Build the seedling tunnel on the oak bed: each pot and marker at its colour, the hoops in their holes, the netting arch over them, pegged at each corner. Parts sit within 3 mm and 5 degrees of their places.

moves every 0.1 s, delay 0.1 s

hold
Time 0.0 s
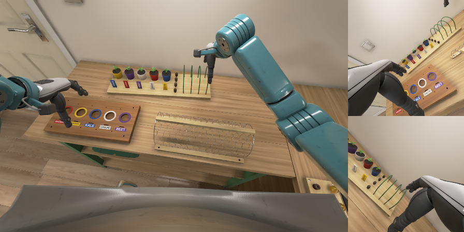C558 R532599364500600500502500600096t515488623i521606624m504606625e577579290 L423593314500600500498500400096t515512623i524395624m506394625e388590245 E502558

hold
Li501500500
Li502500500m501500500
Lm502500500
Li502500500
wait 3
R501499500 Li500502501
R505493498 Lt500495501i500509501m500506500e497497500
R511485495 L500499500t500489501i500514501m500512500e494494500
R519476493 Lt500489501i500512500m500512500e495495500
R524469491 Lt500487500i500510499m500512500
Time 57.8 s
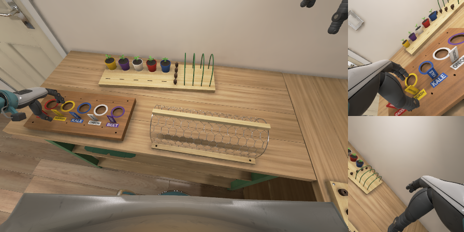C558 R578539340500600500502500600096t515488623i521606624m504606625e613544282 L383616328501600505488505401064t515493625i524414626m506414625e363538239 E502558

L500470500
L500466500
L500465500
L500464500
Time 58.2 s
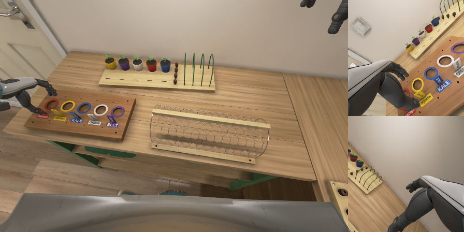C558 R578539340500600500502500600096t515488623i521606624m504606625e613544282 L383601328501600505488505401064t515493625i524414626m506414625e363531236 E502558

L500465500
L500465500e500496492
L500465500e500498493
L500464500e501495497
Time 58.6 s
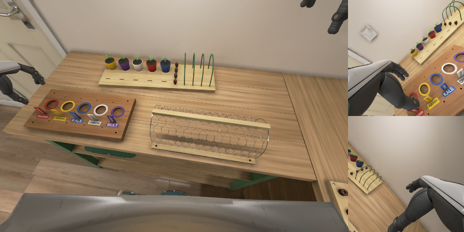C558 R578539340500600500502500600096t515488623i521606624m504606625e613544282 L383588328501600505488505401064t515493625i524414626m506414625e363528233 E502558

L500465500
L501470500
L500477500
L499486500
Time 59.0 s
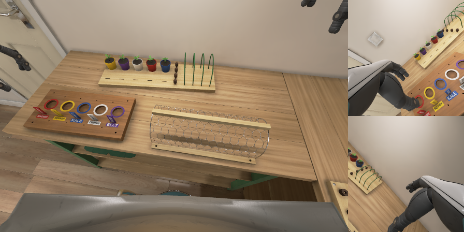C558 R578538340500600500502500600096t515488623i521606624m504606625e613543282 L383574328501600505488505401064t515493625i524414626m506414625e364526231 E502558

hold
hold
hold
R500502500 L500502500
R500507501e499509502 L500507501e500504501
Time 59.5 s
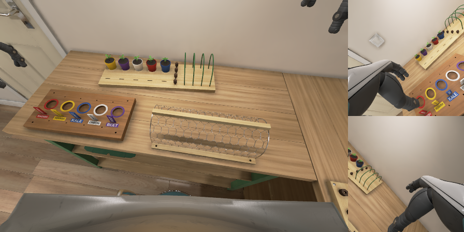C558 R578538340500600500502500600096t515488623i521606624m504606625e613543282 L383571328501600505488505401064t515493625i524414626m506414625e364526232 E502558

R500514501e498517505 L500514501e501508502
R500520502e499523506 L501520501499500500500e501512501
R500525502e502525504 L501525501e502513501
R500528500e504525502 L500528500e502513501
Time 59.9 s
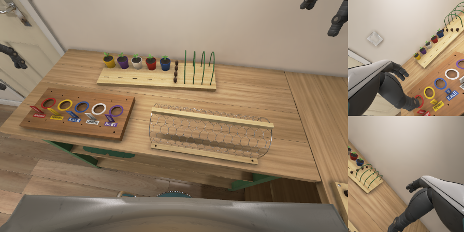C558 R578539339500600500502500600096t515488623i521606624m504606625e613545282 L383572327501600504488504401064t515493625i524414626m506414625e364524230 E502558

R500526500e505523501 L499526500e502513500
R500522500499500500500e504520502 L500523500e502512501
R500519500e504518503 L500520500e502511501
R500519500e504518503 L500519500e502512501
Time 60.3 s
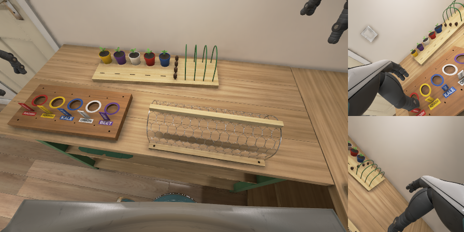C558 R578541335500600499502501600096t515488623i521606624m504606625e615547279 L383574323501600504488504401064t515493625i524414626m506414625e365520227 E502558

R500519500e504518503 L500518500e503512501
R500521500e505519502 L500520500e503512501
R500520500e505519502 L500521500e503513501
R500519500e504518503 L500519500e503513501
